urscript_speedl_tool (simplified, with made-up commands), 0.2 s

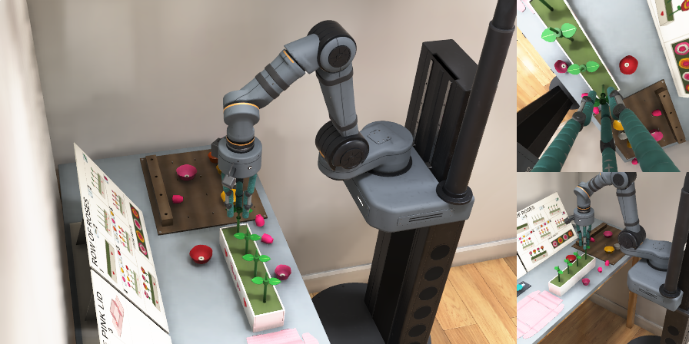R 5 1184 1304, 1 100 0, -89 1 -46, 27. Base. Camera 1332, 3 63 77, 100 -5 0

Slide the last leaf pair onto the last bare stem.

speedl(in_tool([-0.001, 0.003, 0.026, 0.00, 0.00, 0.00]), a=5)
rq_move(212)
set_base([0.000, 0.000, 0.00])
